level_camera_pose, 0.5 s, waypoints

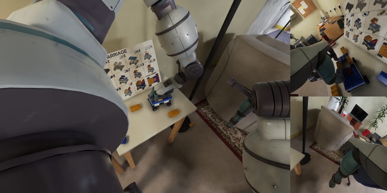R 381 455 246, 0 100 0, 85 0 52, 119, tips 21 -14 152, 30 130 154, 6 130 155. L 85 614 440, -5 100 0, 94 5 35, 21, tips 25 -30 133, 25 -86 135, 9 -55 86. Base. Head 58 53. Camera 1455, 0 80 60, 100 0 0
R595614311500600500585500552119t500500500i500500500m500500500 L521654360495600500594505535021t500500500i500500500m500500500 B500500500 E500500

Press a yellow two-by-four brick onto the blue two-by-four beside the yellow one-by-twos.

L521646360494600500594505535020t499499500i500501500m499501506
